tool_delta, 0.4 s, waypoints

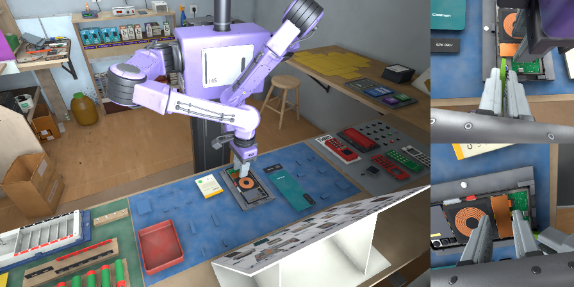R 88 578 577, 0 100 0, -41 0 91, 30. L 95 574 644, 15 76 -64, -97 -1 -24, 10. Base. Camera 618, 0 62 78, 100 0 0

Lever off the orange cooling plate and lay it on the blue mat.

R497501510500500500500 L498500502500500500490 B500500500
